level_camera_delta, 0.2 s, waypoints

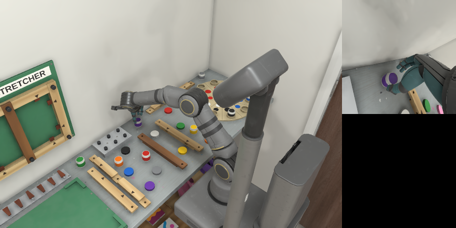R -171 977 1107, 0 100 0, 23 0 97, 50, tips 13 8 104, 18 71 105, 3 70 106. Base. Camera 1019, -1 65 76, 100 1 0

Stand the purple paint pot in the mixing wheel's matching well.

R500522500500500500489t500506500i500495500m501495500 B500501500
